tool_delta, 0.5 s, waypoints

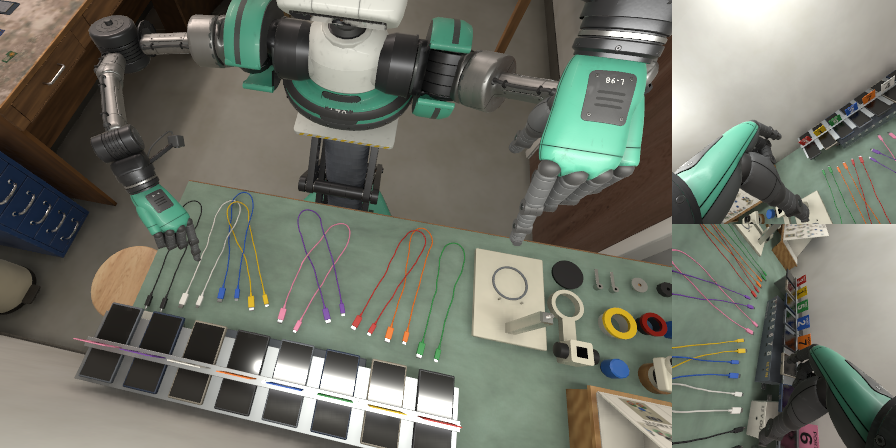R -340 673 271, -23 93 -30, 80 0 -60, 72, tips 15 -12 123, 15 105 124, 6 44 74, -10 40 66, -22 38 60. L 198 322 191, 0 100 0, 20 0 98, 72, tips 15 12 123, 16 -106 124, 6 -43 75, -10 -40 66, -21 -39 60. Base. Camera 909, 0 91 42, 100 0 0

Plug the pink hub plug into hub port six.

R500500500500500500499t500500500i500500501m500500500r500500501l500500500 L523494539499497509481t500486501i500514501m500500500r500500500l500500501
